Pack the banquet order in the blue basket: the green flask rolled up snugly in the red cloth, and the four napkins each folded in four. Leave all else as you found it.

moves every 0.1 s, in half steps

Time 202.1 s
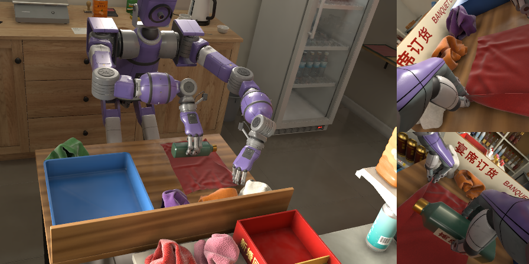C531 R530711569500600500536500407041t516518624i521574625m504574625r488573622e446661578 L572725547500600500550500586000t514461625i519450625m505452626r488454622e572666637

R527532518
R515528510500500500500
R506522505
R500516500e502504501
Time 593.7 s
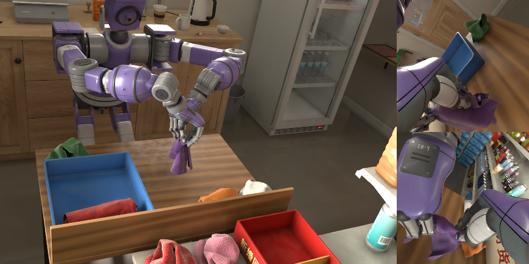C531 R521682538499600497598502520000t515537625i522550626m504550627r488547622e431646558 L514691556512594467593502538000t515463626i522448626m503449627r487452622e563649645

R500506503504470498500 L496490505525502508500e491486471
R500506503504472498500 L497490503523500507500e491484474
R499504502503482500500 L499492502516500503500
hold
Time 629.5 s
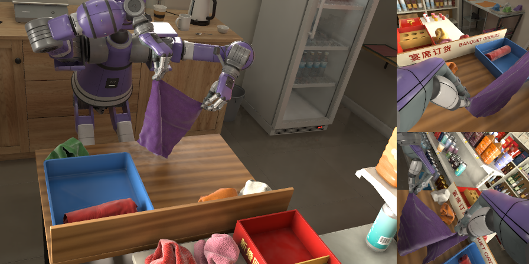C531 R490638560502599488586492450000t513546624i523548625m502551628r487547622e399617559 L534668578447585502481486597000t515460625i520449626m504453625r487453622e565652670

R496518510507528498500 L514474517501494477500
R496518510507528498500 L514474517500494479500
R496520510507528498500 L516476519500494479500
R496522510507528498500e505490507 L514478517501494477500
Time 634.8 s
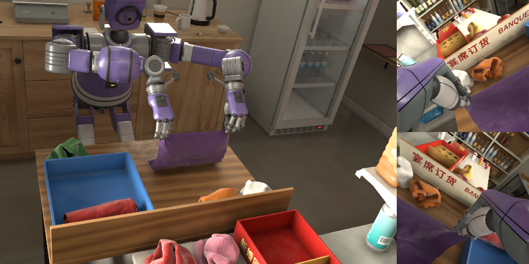C531 R501681537505600502538500407000t513546625i523549625m502550628r487547622e413632554 L557681559494600498463500593000t515460625i521449626m504453625r487453622e565652655

R514528462 L516528463
R513530461 L515528465
R513528461 L515526465
R514528462 L516528463
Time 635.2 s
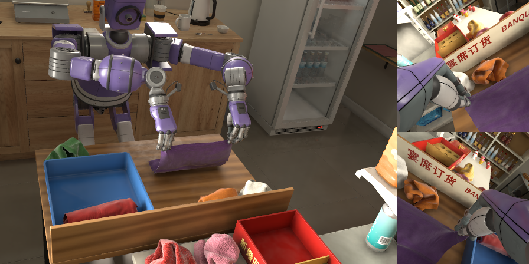C531 R504687529505600502538500407000t513546625i523549625m502550628r487547622e416636554 L560687551494600498463500593000t515460625i521449626m504453625r487453622e564655649

R514528462 L516528463
R514530459 L516530463
R513530461 L515530465e492504472
R513532464 L515532468
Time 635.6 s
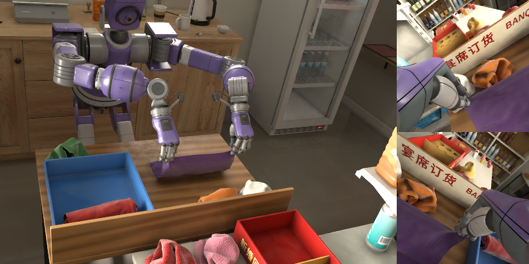C531 R508693522505600502538500407000t513546625i523549625m502550628r487547622e420641554 L563693544494600498463500593000t515460625i521449626m504453625r487453622e562657642

R512532465 L513530469
R511534469 L512534474
R508538475e516516503 L510538477
R506542481 L509540484
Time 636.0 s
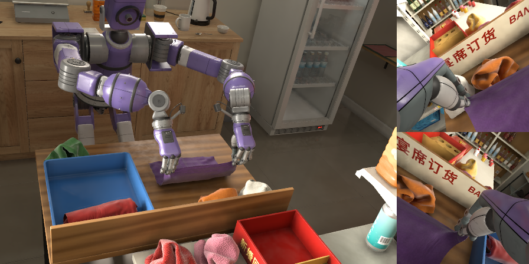C531 R510700516505600502538500407000t513546625i523549625m502550628r487547622e423646554 L565700538494600498463500593000t515460625i521449626m504453625r487453622e560659637

R505540485 L506540487
R501530490 L504530493
hold
hold
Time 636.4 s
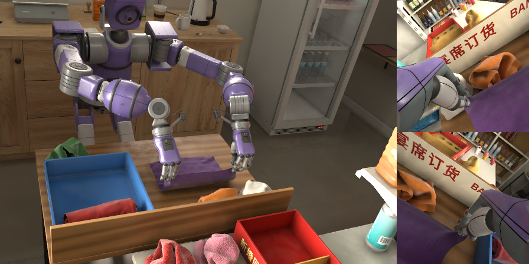C531 R510705515505600502538500408000t513546625i523549625m502550628r487547622e425649555 L566705537495600498463500593000t515460625i521449626m504453625r487453622e559661636

R498500499
hold
R497498503 L500496506498500499500
R490488523496502499500 L492488525495500496500
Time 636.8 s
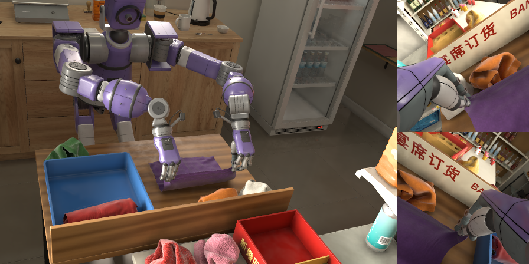C531 R510704515505600502538500407000t513546625i523549625m502550628r487547622e424649555 L566704538495600497462501593000t515460625i521449626m504453625r487453622e560661636

R483480544491502498500 L483480547493500496500
R478480555490500496500 L481480558490500496500
R478486555490500496500e464480493 L481486558490500496500
R480492554490500496500e473484495 L483494554490500496500
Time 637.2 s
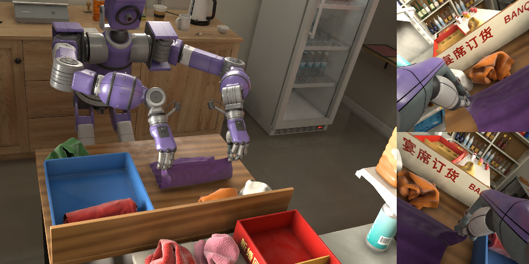C531 R506701525508600495537492408000t513546625i523549625m502550628r487547622e418645553 L562701547498600491463508592000t515460625i521449626m504453625r487453622e563661649

R481498552490500496500e481486497 L483498554490500496500
R482502551490500496500 L484500552490500496500
R484508549490500496500 L482510551491500495500
R482520548488500495500 L484520549488500495500
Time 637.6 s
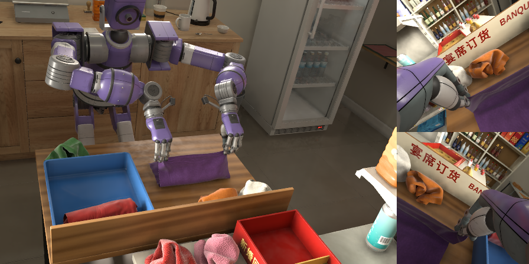C531 R503702536511598486537483409000t513546625i523549625m502550628r487547622e414644552 L558702558502598483463517591000t515460625i521449626m504453625r487453622e565660661

R482530548488500495500 L484530549488500495500
R483538547487500497500e506514500 L485538548488500495500
R486540544487500497500 L486542546488500495500
R488536538490500496500 L489538540490500496500
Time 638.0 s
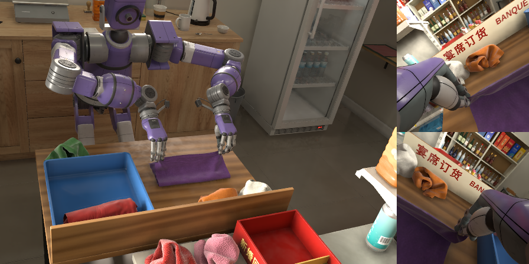C531 R500709545515596477536473411000t513546625i523549625m502550628r487547622e415647552 L555709567505596474463526589000t515460625i521449626m504453625r487453622e565661673

R490534533493500496500 L490534536491500498500
R491532529494500498500 L489530531493500496500
R491530526493500499500 L491530529493502496500
R492526525493500499500 L492528525494502498500
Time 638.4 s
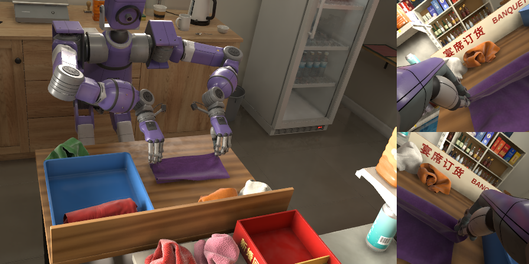C531 R498715551517595473536468412000t513546625i523549625m502550628r487547622e417652552 L553715573507595468465532588000t515460625i521449626m504453625r487453622e564661680

R492526522493500496500e511514502 L495528524494500498500
R492524522493500496500 L493526523494500498500
R490522521493500499500 L493524523493500496500
R490522521493500499500 L493520520493500496500
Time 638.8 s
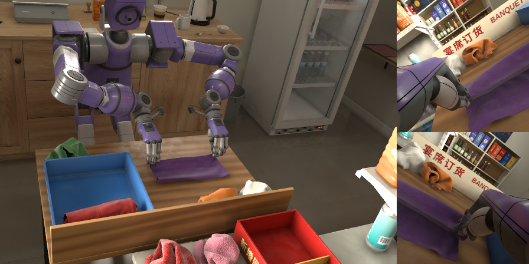C531 R496720555518593468535463414000t513546625i523549625m502550628r487547622e420656553 L552720577509593464466537586000t515460625i521449626m504453625r487453622e563661683

R491522519491500498500 L492522522491500498500
R491520519493500496500 L493520520491498498500
R493516518494500498500 L494518519494498498500
R496510510496500499500 L496508510497500497500
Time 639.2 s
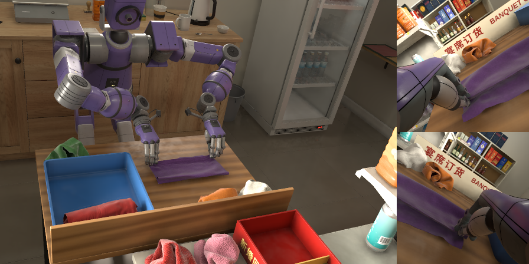C531 R495723559521591463534458416000t513546625i523549625m502550628r487547622e422660554 L550724581511591459466542584000t515460625i521449626m504453625r487453622e562661686

hold
R500500500
hold
L502500501
R499500502 L498500506
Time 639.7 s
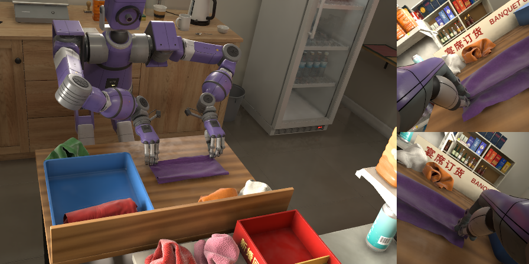C531 R495724559521590463534458416000t513546625i523549625m502550628r487547622e423661554 L550724581511591459466542584000t515460625i521449626m504453625r487453622e562661686

R496500505 L496500510
R496500507 L495500515
L495500515
R499500502
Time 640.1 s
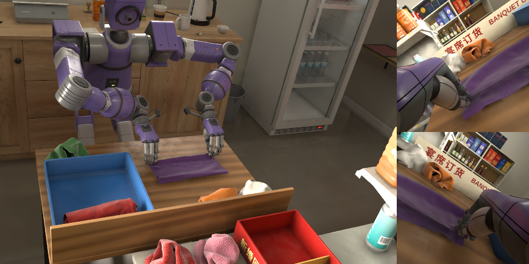C531 R494724560521590463534458416000t513546625i523549625m502550628r487547622e423661554 L549724584511591459466542584000t515460625i521449626m504453625r487453622e562659688

hold
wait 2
Rt503515494i497491496m502494495r500502500 Lt502483493i500509496m500502498r500498500
Rt503501498i498502499m501503497r500509500 Lt501495497i500499499m500493500r500491500
Rt502486500i500512500m501511498r500515500 Lt500508499i500487501m500487500r499485500
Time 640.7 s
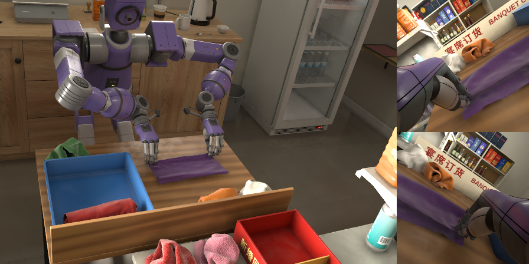C531 R494724560521590463534458416000t513547624i522551626m503552627r487550622e423661554 L549724584511591459466542584000t515459624i522448626m504451624r487450622e562659688

Rt502482501i500514501m501514500r500511500 Lt500513500i499484501m500486501r500483501
Rt502478501i499513499m502512499r500510500 Lt499514501i500488499m500487501r501490500
Rt501490500i499507499m501505499 Lt500507501i500496499m500493501r501495500
Rt500497500i499502499m500501499 Lt500502500m500497500
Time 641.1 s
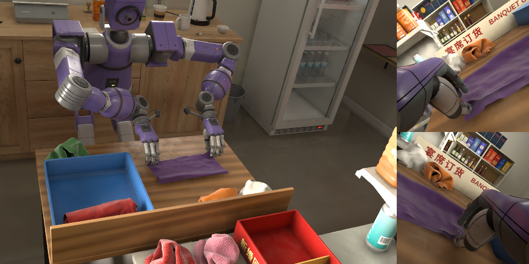C531 R494724560520590463534458416024t515527624i521566625m504566625r487565622e423661554 L550724584511591459466542584023t515472625i521434625m504435625r488435622e562659688

Rt500501500 Li500501500
hold
Ri500499500
L499500502
R499498504 L499498504
R498494506 L499496504
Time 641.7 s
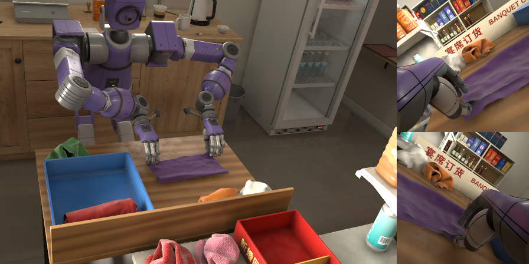C531 R494724560521590463534458416022t515528624i521565625m504566625r487566622e423661554 L549723584511591459466542584022t515472624i521435625m504434625r488434622e562659688

R496492507e504490501 L498492506
R496492507 L496490507
R498492509 L496490510
R498492509 L498492509
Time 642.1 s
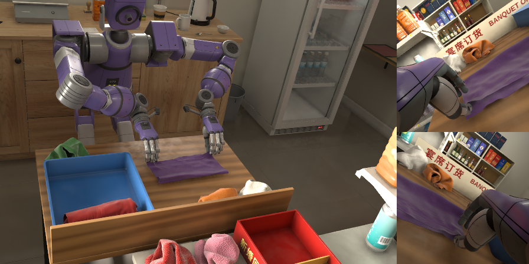C531 R493722562521590463534458416022t515528624i521565625m504566625r487566622e424659554 L549722586511591459466542584022t515472624i521435625m504434625r488434622e561657690

R496492507 L498494506
L499496504
R499498502
hold
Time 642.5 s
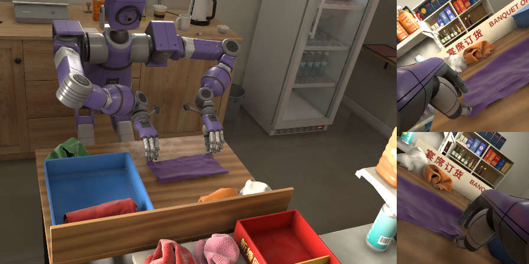C531 R493721563521590463534458416022t515528624i521565625m504566625r487566622e424659554 L548721587511591459466542584022t515472624i521435625m504434625r488434622e561657691

hold
R500496500502498501500t500499500i500502500m500501500r500502500 L500496500502502501500i500499500
R500474503509490505500t500493500i500507500m500507500r500508500 L500474503510510504500t500506500i500494500m500494500r500494500
R500452506515478507500t500487500i500513500m500512500r501512500 L498452506517522504500t500512500i500488500m500488500r500489500
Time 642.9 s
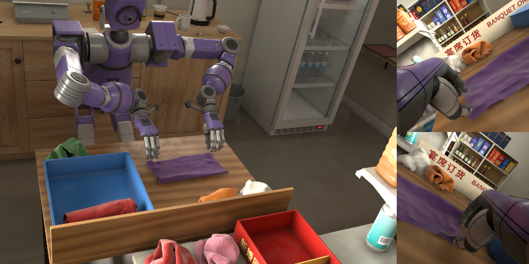C531 R493717563520592467539462416031t515524624i521570625m504570625r487571622e422657554 L548718587508593463469538587029t515475624i521431625m504431625r487431622e561655692

R503450505516472509500t500489500r500510500e449444485 L495452506519528503500t500512500i500489500m500489500r500489500
R506462500515470510500r500506500e451446489 L497464503516530500500
R515474489509468511500e460456494 L496476499514532499500t500503500
R520480480505466510500e461462496 L493482496511532496500m500499500
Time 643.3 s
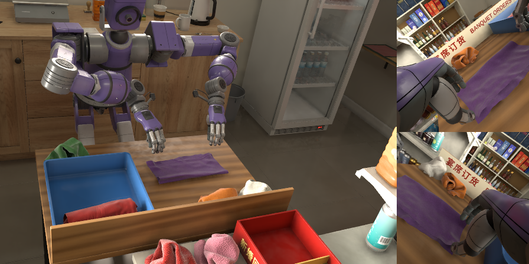C531 R495710563519596479559472424048t515515624i521579625m504578625r487579622e412647552 L547711588501596472490528596048t515485624i521422625m504422625r487422622e559650695

R526482473505464510500 L488486495510532495500
R530482465506464508500 L485486495510532495500
R534486461506466508500 L482488493510534495500
R536488462505466510500 L481492491508534494500
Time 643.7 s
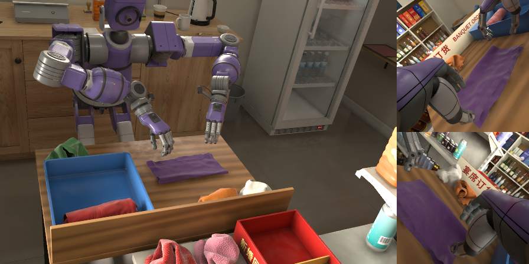C531 R501707556516598488578480441048t515515624i521579625m504578625r487579622e407641551 L544708587499598478513521597048t515485624i521422625m504422625r487422622e560651693

R537488461503464508500e505470507 L478494492508534494500
R538490462503464508500e516468509 L477492490510534495500
R539494467505464510500e529466512 L477494490511534494500
R538496475505464510500e538468514 L477496490508534494500
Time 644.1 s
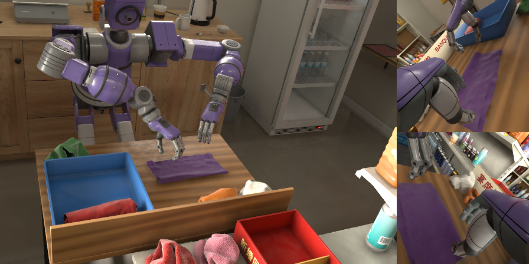C531 R509706549512599495592487462048t515515624i521579625m504578625r487579622e410635553 L539707585499599485537514592048t515485624i521422625m504422625r487422622e562655687

R534498482503466508500e536478513 L478500492507532492500
R533498489502466507500e535496509 L477500490504532493500
R534504495500466506500e530520502 L478504489501534490500
R535508499500466503500e527542497 L478508489498534490500e505512470
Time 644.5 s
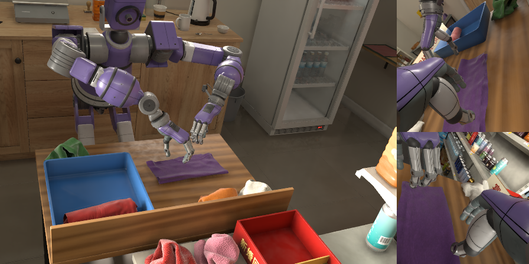C531 R515706547508600498598492481048t515515624i521579625m504578625r487579622e417633555 L535707584502599487555510583048t515485624i521422625m504422625r487422622e564660681

R536512502499466504500 L476512487496534489500
R537518503500466506500 L476514487496534489500
R537522506500466506500 L475520489496534489500
R542526507499466504500 L475522486495534490500
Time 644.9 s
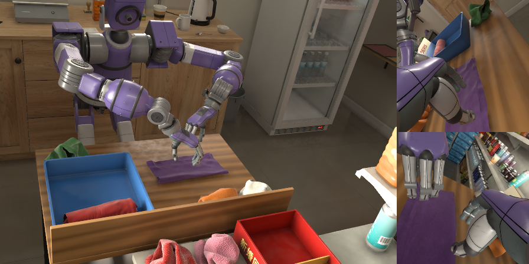C531 R523709548505600500600495508048t515515624i521579625m504578625r487579622e425646555 L530710581506598483576506564048t515485624i521422625m504422625r487422622e564663675

R543528508499466504500 L473526485497534492500
R543530511499466504500 L473528485498536490500
R543532511498466506500 L475530483496534489500
R542532513499468504500 L475528483496532489500
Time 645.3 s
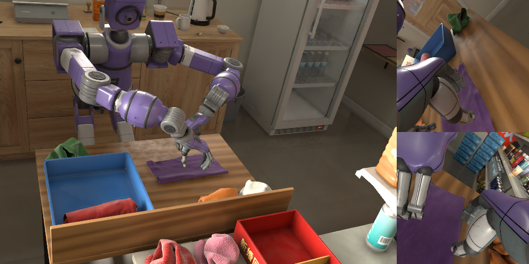C531 R532716550501600500595499532048t515515624i521579625m504578625r487579622e439658561 L525716577509597479590501543048t515485624i521422625m504422625r487422622e564669667

R528522511500480503500 L482518490498520493500
R510510504
L500500500
hold
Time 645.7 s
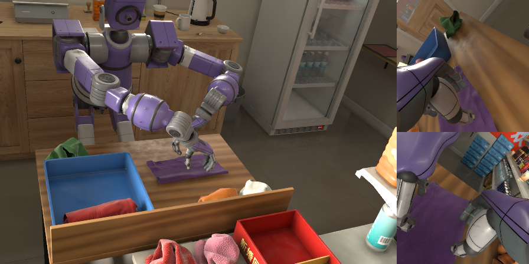C531 R535718552500600501593500538048t515515624i521579625m504578625r487579622e446661567 L523718576509597478593500537048t515485624i521422625m504422625r487422622e564671663

hold
hold
hold
L503500500
hold
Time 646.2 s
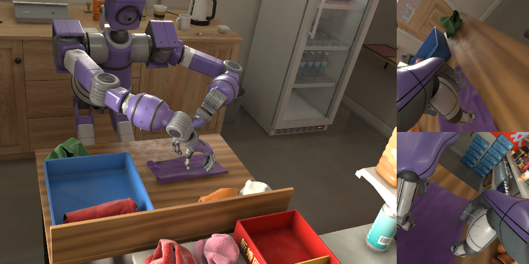C531 R535718551500600500593500537048t515515624i521579625m504578625r487579622e446661567 L523718576509597478593500538048t515485624i521422625m504422625r487422622e564671663

hold
hold
R501516498 L499518502499494502500
R501534496500500497500 L499534502497488503500
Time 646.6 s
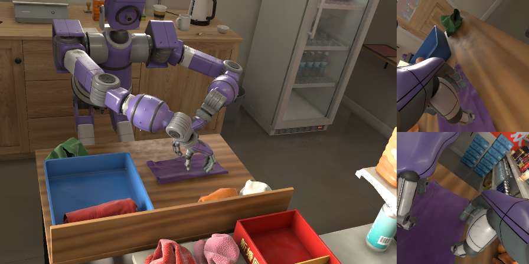C531 R535720551500600500593500537048t515515624i521579625m504578625r487579622e446661567 L523720576509597477592500540048t515485624i521422625m504422625r487422622e563671664

R503538497 L499536502497486503500
R500528497 L500528500500486503500
R500518500501500498500 L500520500
R500514500 L500514500
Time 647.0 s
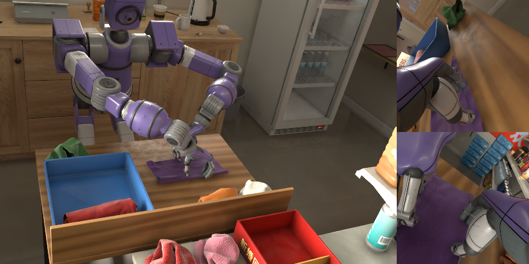C531 R535725551502600501593498537048t515515624i521579625m504578625r487579622e447666568 L524725576509597478588502547048t515485624i521422625m504422625r487422622e563673666

R502510501 L498508499
R500506500 L500506500
L500506500
L500506500500500500500
hold
Li500499500
Rt500503500i500498500m500498500r500497500 Lt500497500i500502500m500503500r500503500
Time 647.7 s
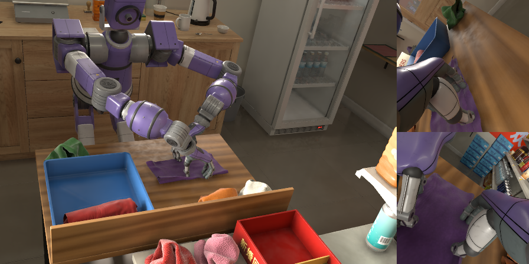C531 R535726551502600501593498537048t515515624i521579625m504578625r487579622e447666569 L523726576509597478588502547048t515485624i521422625m504422625r487422622e563673666

Rt500506500i500496500m500495500r500495500 L500506500500500500500t500495500i500505500m500505500r500505500
Rt500505500i500496500r500495500 Lm500505500r500505500
Rt500505500i500496500m500496500r500494500 Lt501495500i500505500m500505500r500506500
Rt500504500i500496500m500495500r500494500 Lt501495500i500505500m500505500r500506500
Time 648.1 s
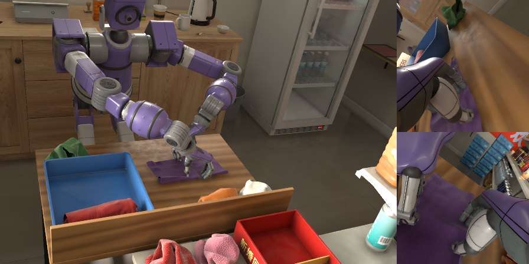C531 R535726551501600501593498537040t515518624i521574625m504573625r487573622e447666568 L523726576509597477588503547041t514482625i521425625m504427625r488428622e563673666

Rt500504500r500494500 Lt501495500i500505500m500505500r500506500
Rt500504500i500496500m500496500r500494500 Lt501495500i500505500m500505500r500506500
Rt500505500m500495500r500494500 Lt501495500i500506500m500505500r500506500
Ri500496500r500494500 Lt501494500i500506500m500505500r500506500
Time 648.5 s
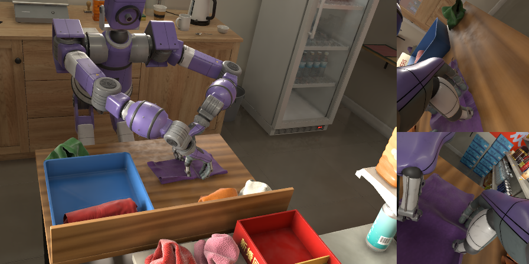C531 R535726551501600501593498537034t514520624i521570625m504568625r487566622e447666568 L523726576509597477588503547034t514478625i521427626m504433625r488435622e563673666

Rt501505500i500497500m500495500r500494500 Lt500494500i500507500m500505500r500506500
Rt501505500i500497500m500495500r500494500 Lt500494500i501508500m500505500r500506500
Rt501506500i500497500m500495500r500494500 Lt500494500i501508499m500505500r500506500
Rt500506500i500497500m500495500r500494500 Lt500494500i500510499m500505500r500506499
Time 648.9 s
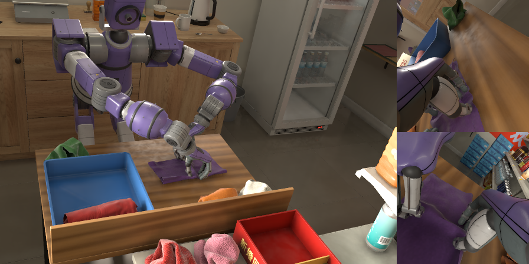C531 R535726551502600501593498537023t515525625i521566625m504561625r487558622e447666568 L523725576509597477588503547020t515471625i521432626m504440625r487443622e563673666

Rt500506500i500497500m500495500r500494500 Lt500494500i500509499m500505500r500506499
Rt500506500i500497501m500495500r500494500 Lt500493500m500506500r500506500
Rt500506500i500497501m500495500r500494499 Lt501493500i500507500m500506500r500505500
Rt500507500i500495500m500495500r500495499 Lt501493499i500507499m500506499r500504500
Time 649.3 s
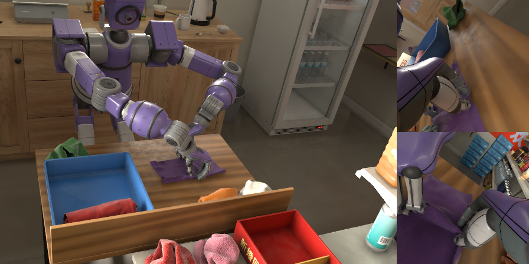C531 R535726551502600501593498537013t515531625i521562626m504556626r487550622e447666568 L523725576509597477588503547006t515464625i521439626m504446626r487450622e563673666

Rt500507500i500493500m500494500 Lt500493499i500508499m500506499
Rt500507500i500493500m500494500 Lt500493500i500508499m500506500
Rt500508499i500494499m500493499
Rt500509499i500492499 Lt501493499i500507499
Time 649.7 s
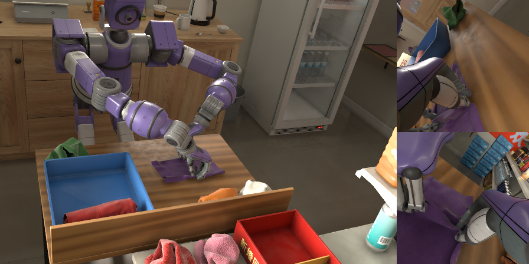C531 R535725551502600501593498537002t515536626i521556626m504551627r487547621e447666568 L523725576509597477588503547000t514460626i521445626m504450627r487453622e563673666

Rt500504499m500497499 Lt501496498i500508498m500503498
Ri500492498 Lt501490497i500505498m501505497
Rt501510497i500494498m501495498 Lt502483495i499507497m501506497
Rt501517495i499492497m501494497 Lt502476493i499510496m501508496
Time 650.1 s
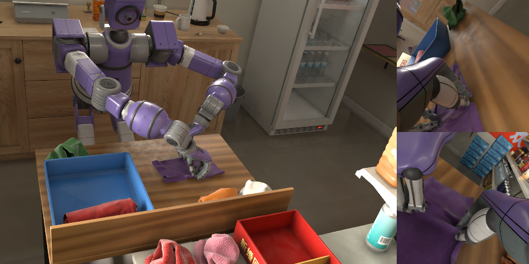C531 R535725551502600501593498537000t515536626i521552626m504550627r487547621e447666568 L523726576509597477588503547000t514459626i521448626m504450627r487453622e563673666

Rt502523492i499489495m501492496 Lt503475492i499511496m501509496
Rt502523492i499488495 Lt503476491
Li499511495
hold
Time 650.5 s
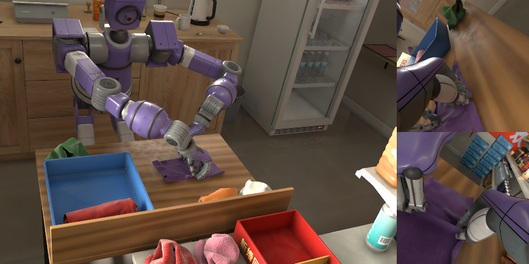C531 R535725551502600501593498537000t515538625i522553626m504550627r487547621e447666568 L523726576509597477588503547000t515456625i521449626m504449627r487453622e563673666

hold
L502506501
hold
hold
R500506500
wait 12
R498500499 L502498501
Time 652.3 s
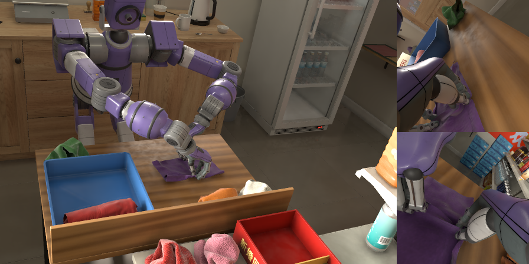C531 R535725551502600501593498537000t515538625i522553626m504550627r487547621e447666568 L523726576509597477588502547000t514456625i521449625m504449627r487453622e563673666

R497494500 L500492500
R497488500 L501488498
R497482500 L500484500t502484495i500507498m500508496
R497478497 L500480500t501489496i500505498m500507496
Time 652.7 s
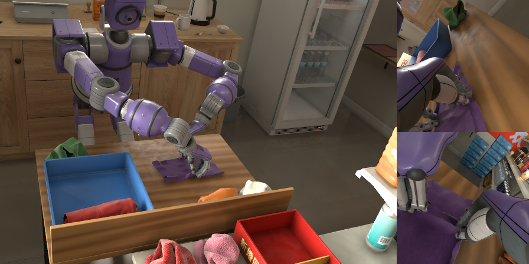C531 R535723551502600501593498537000t516539625i522553626m504549626r487547621e446665567 L523723576509597478588502547000t514456625i521448626m503449627r487453622e563672666

R497478497 L500476497502502501500
R498476499499500502500 L501474498503502500500
R500472500 L501474498504504501500
R500470500 L498472499504504501500
